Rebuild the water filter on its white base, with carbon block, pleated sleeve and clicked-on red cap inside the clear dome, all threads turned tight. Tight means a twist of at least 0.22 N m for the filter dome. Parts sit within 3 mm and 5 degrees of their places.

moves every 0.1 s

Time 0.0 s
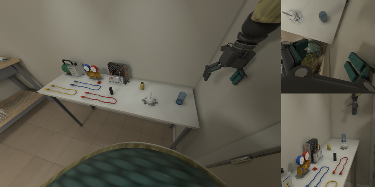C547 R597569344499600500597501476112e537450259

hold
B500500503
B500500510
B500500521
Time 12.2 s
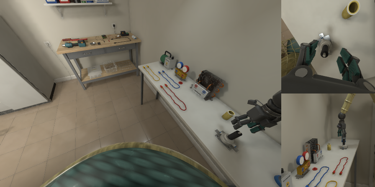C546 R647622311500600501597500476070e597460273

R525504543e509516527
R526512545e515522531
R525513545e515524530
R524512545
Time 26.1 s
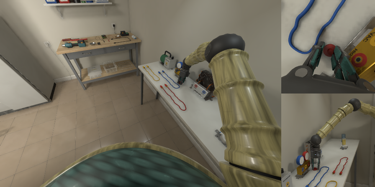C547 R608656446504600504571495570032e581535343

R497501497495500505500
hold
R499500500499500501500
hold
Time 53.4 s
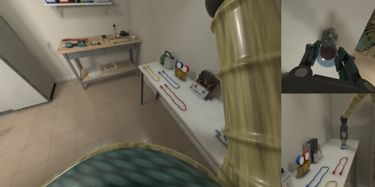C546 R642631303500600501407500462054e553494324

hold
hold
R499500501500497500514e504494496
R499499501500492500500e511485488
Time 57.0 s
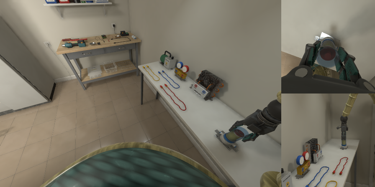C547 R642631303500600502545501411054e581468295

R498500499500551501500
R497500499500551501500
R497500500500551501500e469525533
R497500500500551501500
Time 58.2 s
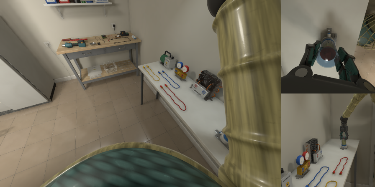C546 R642631303500600501402500480054e553493324

R500500500500500500500
hold
hold
hold
R499500501500500500514
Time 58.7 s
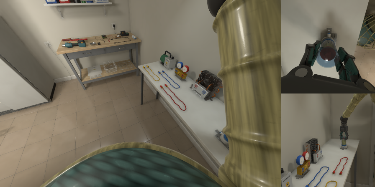C546 R642631303500600501402500480054e554493324

R499500502500498500500e504494496
R499500502500494500500e511485488
R499500501500480500500e519477480
R500499500500465500500
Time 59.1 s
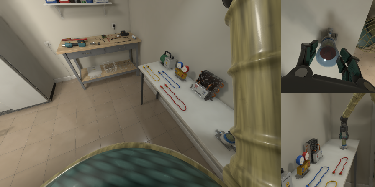C547 R642632303500600501406501466068e558487319

R500499499500456500500e522477478
R499500500500452500500
R499500500500451500500
R500499499500451500500e525480474
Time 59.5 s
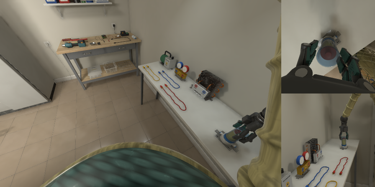C547 R642632303500600501451501413068e569477308

R500499499499450500500
R499499501499451500500
R500500501500452500500
R500500500500454500500e523488475
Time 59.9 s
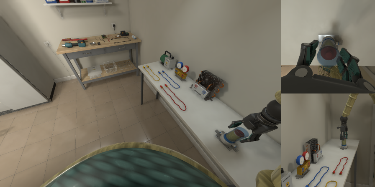C547 R642632303500600501524501403068e582469296

R500500500500454499500e519491478
R499499501500453499500
R499499500500451500500
R500500499500450500500
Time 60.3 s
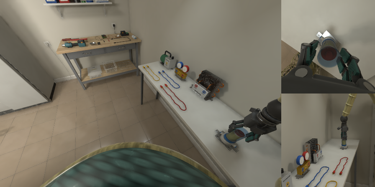C547 R642631303500600501583501444068e592465284

R500500500500451500500e522495477
R499499501500451499500
R499499501500451499500
R499500499500452500500
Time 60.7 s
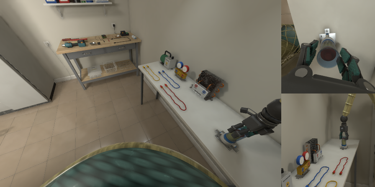C547 R642631303500600501599500516068e602463274

R500500500500461500480
R500500500500480500500
R499500500500505500500
R499499500500532500500e484500517
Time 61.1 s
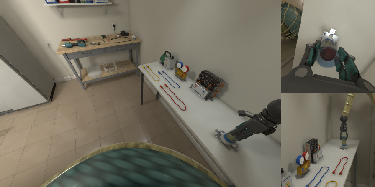C547 R642631303499600501589500546054e606463270

R499499500500548500500
R499499500500552500500
R499499499500552500500
R499499499499552501500
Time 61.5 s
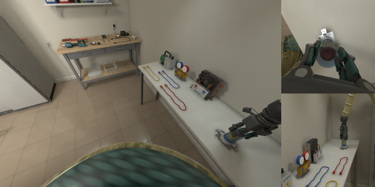C546 R642632303500600502596500473054e597464279

R499499499499553501500e470508532
R498499499499553501500
R498499500500552501500
R498499500500552501500e466515535
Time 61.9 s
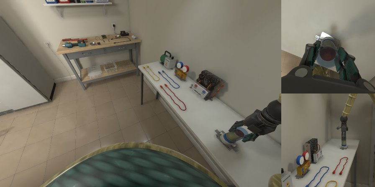C547 R642632303500600501549501413054e585467292

R498499500500552501500
R498499500500553501500
R498499500500552501500
R498499500500552500500e467525533
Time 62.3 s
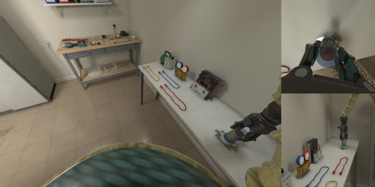C547 R642632303500600501473501404054e571475306

R498499501500552500500
R498499501500552500500
R498499501500548500500e483516517
R498499502500541500500e492508507
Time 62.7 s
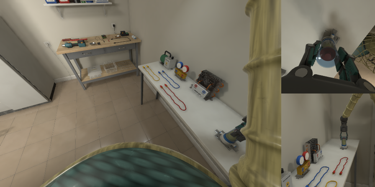C547 R642632303500600501414500450054e562485316

R499499502500533500500
R499499502500525500500e495505504
R499499502500517500500
Re501498498
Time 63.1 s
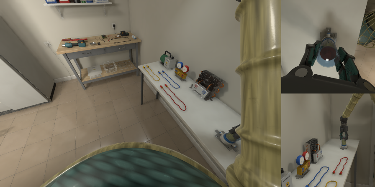C547 R642632303500600500401500485054e560487318

R499499500501503500500
hold
hold
R499499501500501500529
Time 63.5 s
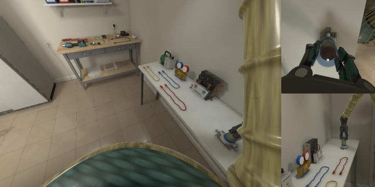C547 R642632303500600501401500487053e560485317

hold
R499500500
hold
Re506495495
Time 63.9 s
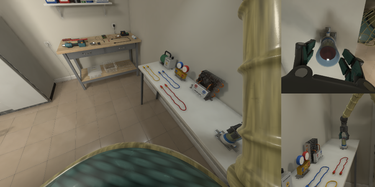C547 R642632304500600501401500488082e560486317

Re515485485
Re522479477
Re523478475
Re523481475
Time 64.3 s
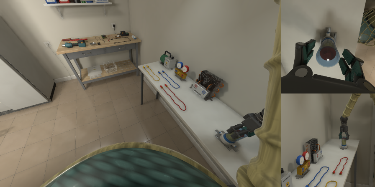C546 R642632304500600501401500488082e569478309

Re523483476
Re522485477
R500498500e519486478
R499490500e503489485
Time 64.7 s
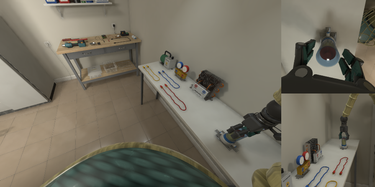C546 R642632304500600501401500488082e578471299

R499479500e484490491
R499468500e470490493
R499461500e463490491
R500458500e462490490
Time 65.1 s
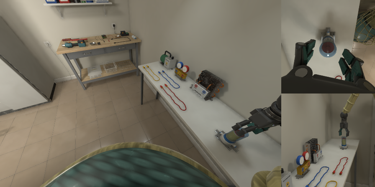C547 R642619303500600501401500488082e567466294

R500460500e466491490
R500467500e473493491
R500476501e481496494
R500487500e490499497
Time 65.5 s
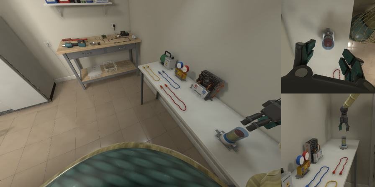C546 R642604303500600501401500488082e555463290

Re497500500
hold
hold
hold
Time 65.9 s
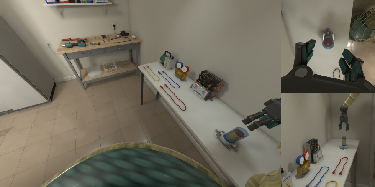C547 R642603303500600501401500488082e554463290

hold
hold
hold
hold
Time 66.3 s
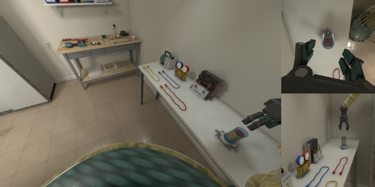C547 R642603303500600501401500488082e554463290

hold
hold
hold
hold
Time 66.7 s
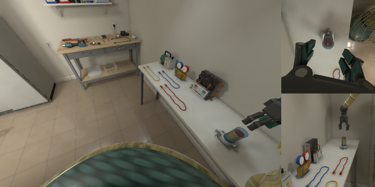C547 R642603303500600501401500488082e554463290

done
